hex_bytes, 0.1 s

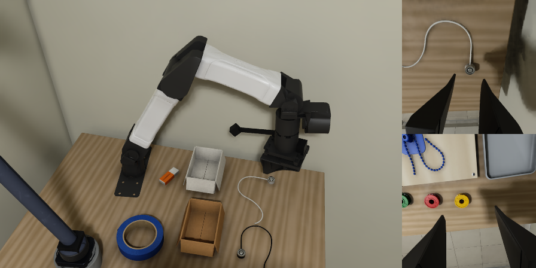R 89 701 125, -5 100 4, 13 -3 99, 75. L 182 756 703, 10 100 -2, 47 -3 88, 40. Camera 821, 0 67 74, 100 0 0

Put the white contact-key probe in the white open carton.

8008008008008008000007E580B81E7FD7EF816778
